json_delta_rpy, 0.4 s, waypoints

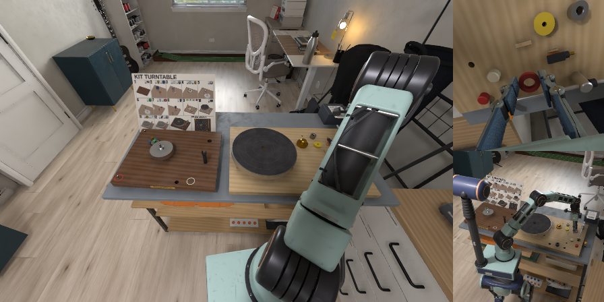R 462 -472 94, -1 -13 -99, 99 -14 0, 39. Base. Camera -2 124 641, 66 -9 -74, -14 -99 0

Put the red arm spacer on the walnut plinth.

{"arm": {"position": {"x": 32.1, "y": 138.3, "z": 20.3}, "rotation": {"roll": 0.1, "pitch": 0.1, "yaw": 23.9}, "grip": 0.21}}
